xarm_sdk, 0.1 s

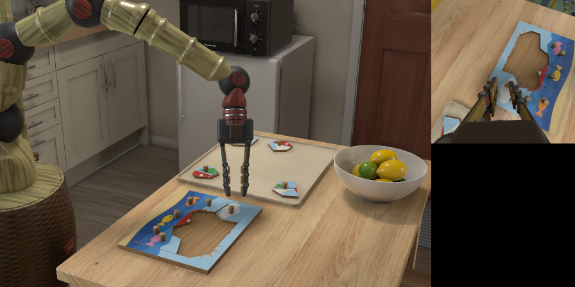R 692 -13 80, 10 -41 -91, -97 -23 0, 26. Base. Camera 903 -1303 743, -19 91 -38, 98 20 0
arm.set_servo_cartesian([692.0, -13.0, 80.0, 180.0, -25.1, -76.8])
arm.set_gripper_position(168)
base.move(0.0, 0.0, 0.0)

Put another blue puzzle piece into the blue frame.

arm.set_servo_cartesian([704.0, 3.3, 83.3, 179.9, -25.2, -66.8])
base.move(-0.1, 0.2, 0.0)
